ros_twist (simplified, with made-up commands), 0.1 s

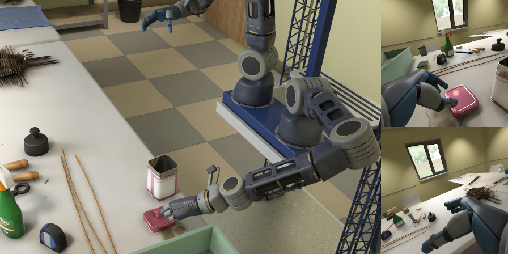R 488 -368 365, 65 63 -42, 70 -71 2, 81, tips 13 -10 103, 18 89 104, 3 90 105, -11 90 102. L 714 206 70, 10 -64 -76, -99 -2 -12, 15, tips 12 -20 106, 13 -60 106, 5 -37 64, -9 -33 56. Camera 1208 1086 1022, -44 -71 -55, -87 48 6

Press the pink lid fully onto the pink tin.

right_twist: {linear: {x: 0.000, y: 0.000, z: 0.000}, angular: {x: 0.00, y: 0.00, z: 0.00}}
right_gripper: {position: 0.081}
right_thumb: {thumb_x: 0.000, thumb_y: 0.000, thumb_z: 0.000}
right_index: {index_x: 0.000, index_y: 0.000, index_z: 0.000}
right_middle: {middle_x: 0.000, middle_y: 0.000, middle_z: 0.000}
right_ring: {ring_x: 0.000, ring_y: 0.000, ring_z: 0.000}
left_twist: {linear: {x: 0.000, y: 0.000, z: 0.000}, angular: {x: 0.00, y: 0.00, z: 0.00}}
left_gripper: {position: 0.081}
left_thumb: {thumb_x: -0.005, thumb_y: 0.136, thumb_z: -0.074}
left_index: {index_x: 0.028, index_y: -0.130, index_z: -0.067}
left_middle: {middle_x: -0.012, middle_y: -0.322, middle_z: 0.049}
left_ring: {ring_x: -0.010, ring_y: -0.318, ring_z: 0.169}
